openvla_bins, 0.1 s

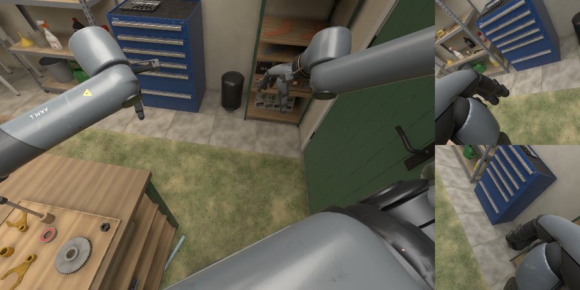R 175 -151 599, 0 60 80, -40 -74 55, 96, tips 17 -13 122, 29 106 123, 6 107 125, -18 107 121. L -235 -126 551, 0 60 80, 40 74 -55, 96, tips 17 13 122, 29 -106 123, 6 -107 125, -18 -107 121. Base. Head -23 53. Camera 721, 0 -59 -80

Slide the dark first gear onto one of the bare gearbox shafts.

128 128 128 128 128 128 255 128 128 128 128 128 128 128 128 128 128 128 128 128 128 128 128 128 128 255 128 128 128 128 128 128 128 128 128 128 128 128 148 128 139 128 128
